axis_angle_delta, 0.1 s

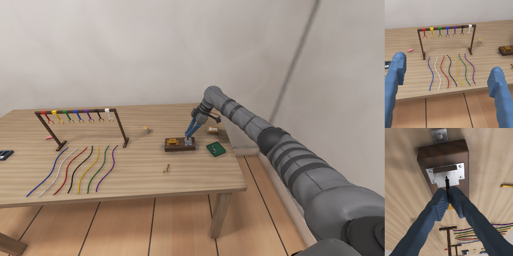R 706 -231 891, 13 45 -88, -96 28 0, 3. L 388 514 1295, 84 -39 -38, -47 -87 -15, 124. Camera 101 -30 1439, 73 -27 -62, -35 -94 0

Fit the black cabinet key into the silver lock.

right position: 0.0 -0.4 0.9; rotation: -0.43 0.88 -0.20 0.1; gripper: 2.3
left position: 0.0 0.0 0.0
